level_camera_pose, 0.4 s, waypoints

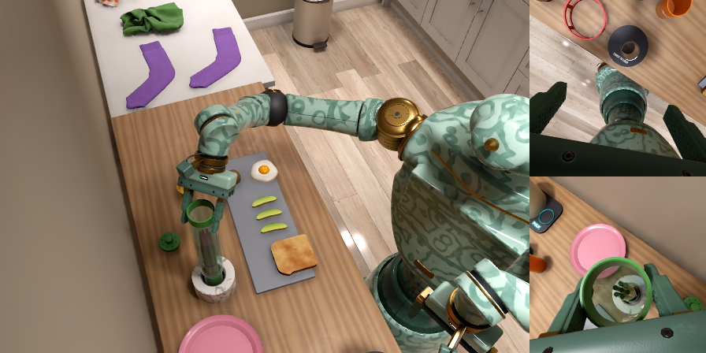R -132 863 509, -19 79 -58, -94 2 34, 59. L 319 832 256, 0 100 0, -65 0 76, 110. Base. Camera 1196, 1 81 59, 100 -1 0
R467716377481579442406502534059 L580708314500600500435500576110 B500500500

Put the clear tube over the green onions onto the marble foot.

R467724377481579442406502534053
